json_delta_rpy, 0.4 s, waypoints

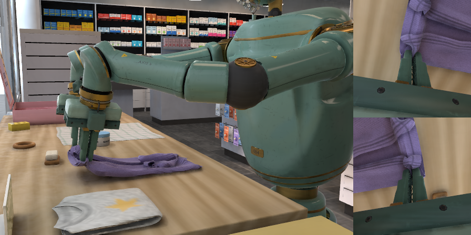R 661 -52 66, 15 22 -97, 99 -1 15, 4. L 657 49 65, 14 -22 -97, -99 -5 -13, 4. Base. Camera 781 823 267, -40 -90 -15, -92 40 1

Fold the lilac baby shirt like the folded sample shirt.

{"right": {"position": {"x": -24.9, "y": 0.3, "z": 43.1}, "rotation": {"roll": 0.3, "pitch": -1.6, "yaw": -0.1}, "grip": 0.05}, "left": {"position": {"x": -24.0, "y": -0.2, "z": 43.0}, "rotation": {"roll": 0.2, "pitch": -1.7, "yaw": 0.0}, "grip": 0.00}, "base": {"forward": 0.0, "left": -0.1, "turn_left": 0.0}}
